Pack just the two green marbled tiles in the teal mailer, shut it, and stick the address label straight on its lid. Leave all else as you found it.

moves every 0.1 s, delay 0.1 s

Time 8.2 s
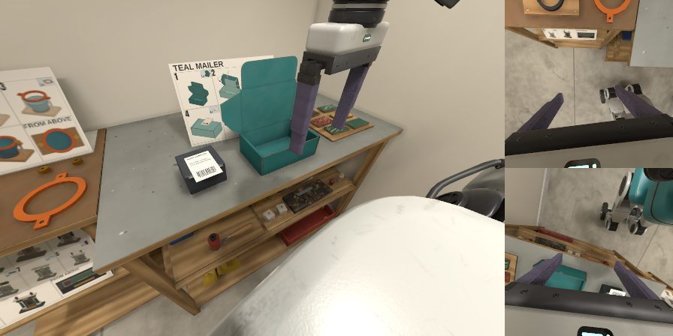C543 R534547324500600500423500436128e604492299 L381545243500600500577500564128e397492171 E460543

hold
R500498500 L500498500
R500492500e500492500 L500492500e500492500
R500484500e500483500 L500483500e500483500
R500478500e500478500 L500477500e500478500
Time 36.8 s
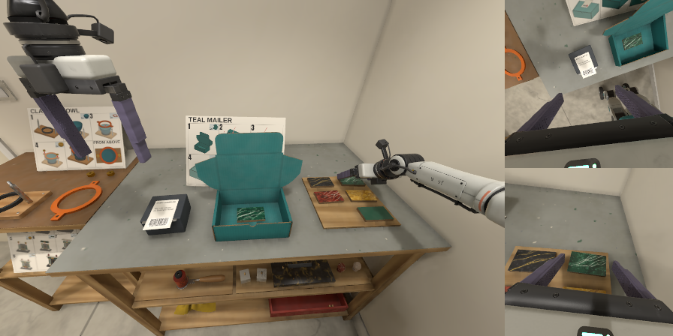C536 R612619397502572569600500497117e605549278 L430547326500600500599500487128e388494265 E508536

R500510505
R500507503
hold
R500502500
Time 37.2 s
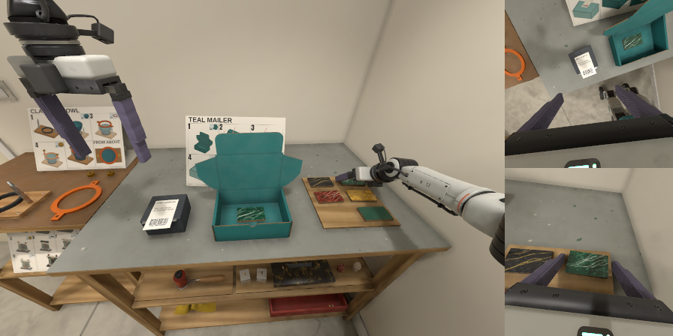C536 R612623399502572569600500497117e600554281 L430547326500600500599500487128e388494265 E508536

hold
R500500500500500500471
hold
hold
hold
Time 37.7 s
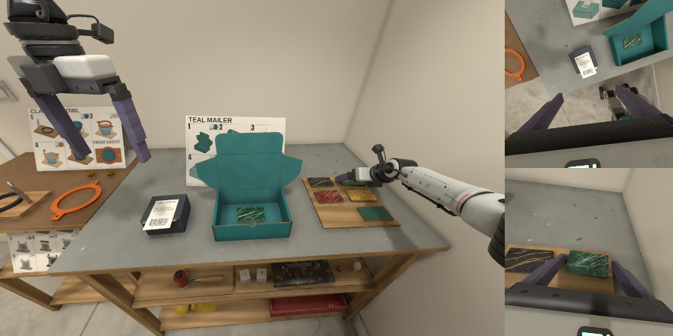C536 R612623399502572569600500497117e600554281 L430547326500600500599500487128e388494265 E508536

hold
hold
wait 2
R500489496
R498478490
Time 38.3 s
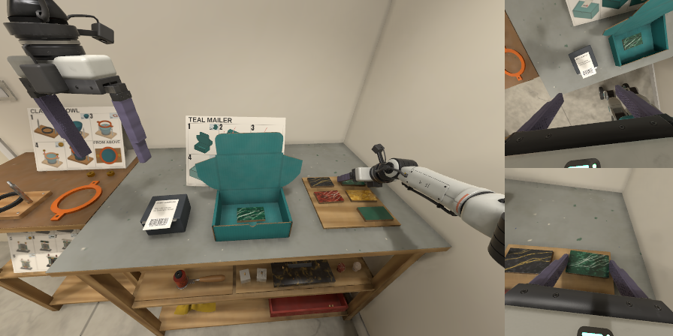C536 R612623399502572569600500497099e600554281 L430547326500600500599500487128e388494265 E508536

R491470482
R483468475500499500500
R473474470
R465481468
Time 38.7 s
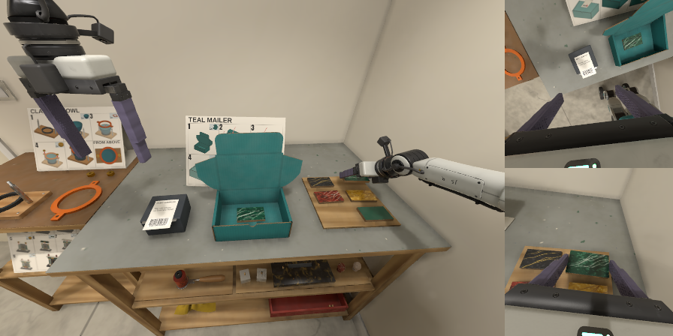C536 R608611392503572570600499497099e612541273 L430547326500600500599500487128e388494265 E508536

R460485467499499500500
R458486467499498500500
R458487467e508485488
R458487467499498501500
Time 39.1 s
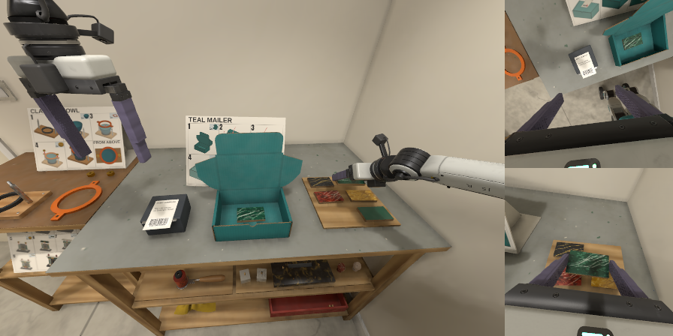C536 R591603377502572570600499498099e620532265 L430547326500600500599500487128e388494265 E508536

R458487467
R457488469500499500500
R455490474500498500500
R453493479e487491513
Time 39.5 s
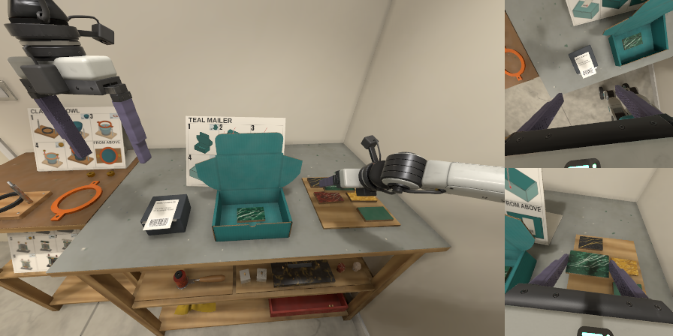C536 R573598363500572570600500500099e621528263 L430547326500600500599500487128e388494266 E508536

R450497486
R448501493500499499500
R446504497500498500500
R446506499e464501529
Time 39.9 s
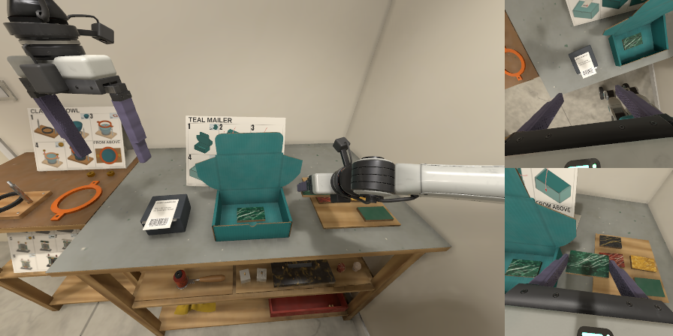C536 R551596356499572569600499502099e613526272 L430547326500600500599500487128e388494266 E508536

R446506500500498500500e459500528
R446506500500498500500e458503525
R445505500
R446504500500498501500
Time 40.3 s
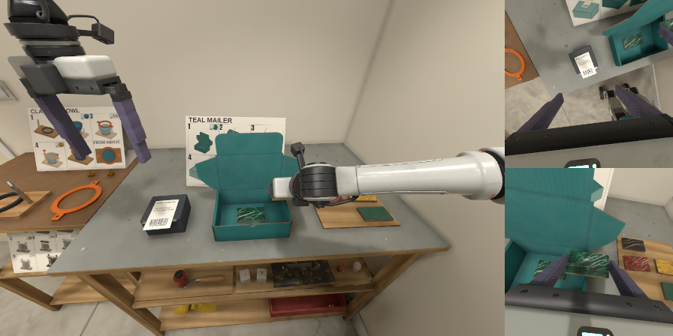C536 R527599356498572569600499504099e595527284 L430547326500600500599500487128e388494265 E508536

R451505499
R458504500e464503510
R471503500501499500500e474501506
R483501500
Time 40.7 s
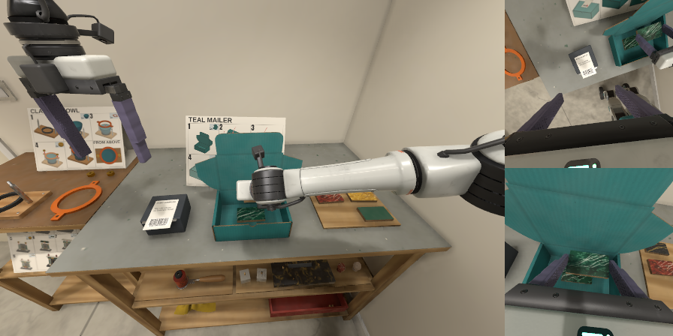C536 R505601356496572569600500506099e577530291 L430547326500600500599500487128e388494265 E508536

R492500499
hold
hold
hold
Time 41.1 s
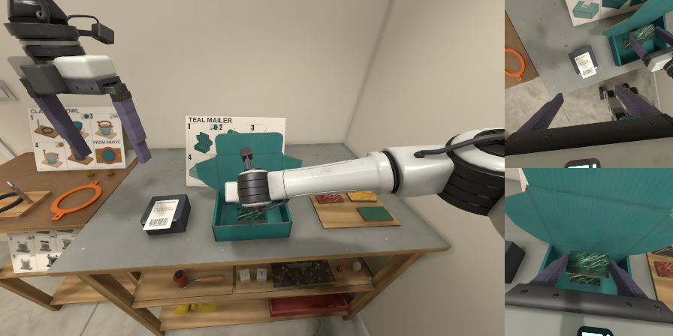C536 R500601356496572569600500507099e572530291 L430547326500600500599500487128e388494265 E508536

hold
hold
R501500501
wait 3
R500509500
